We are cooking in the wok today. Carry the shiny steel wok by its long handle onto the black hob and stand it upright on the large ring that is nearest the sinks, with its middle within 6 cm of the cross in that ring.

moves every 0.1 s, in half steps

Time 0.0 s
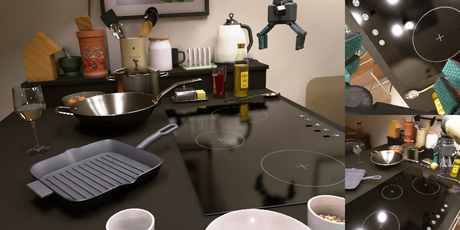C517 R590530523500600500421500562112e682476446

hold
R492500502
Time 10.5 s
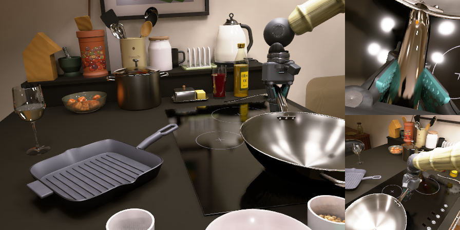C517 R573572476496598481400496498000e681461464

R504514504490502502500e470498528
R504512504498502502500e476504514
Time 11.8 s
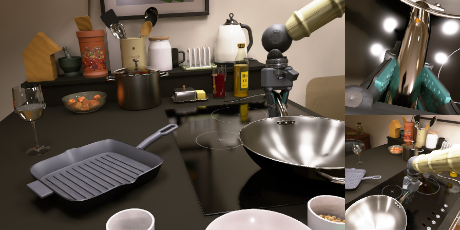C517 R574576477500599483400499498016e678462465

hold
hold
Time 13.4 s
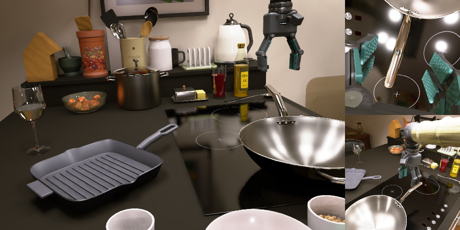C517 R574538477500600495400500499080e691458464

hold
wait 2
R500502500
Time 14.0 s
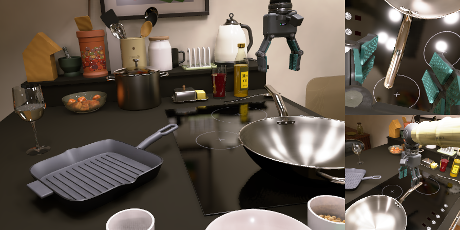C517 R574538477500600495400500499080e691458464

hold
hold
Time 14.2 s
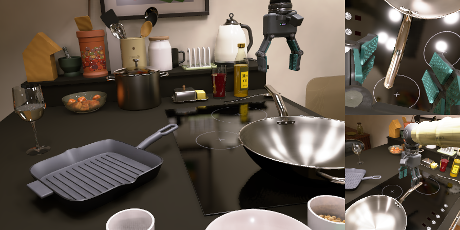C517 R574538477500600495400500499080e691458464

hold
hold
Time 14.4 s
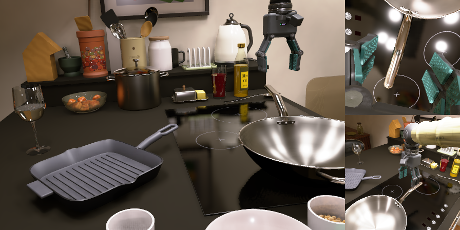C517 R574538477500600495400500499080e691458464

hold
hold
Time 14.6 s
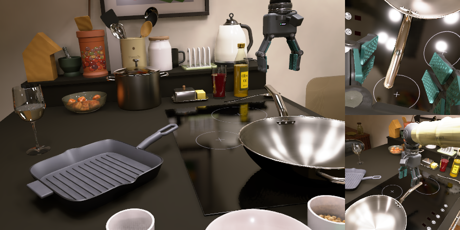C517 R574538477500600495400500499080e691458464

done
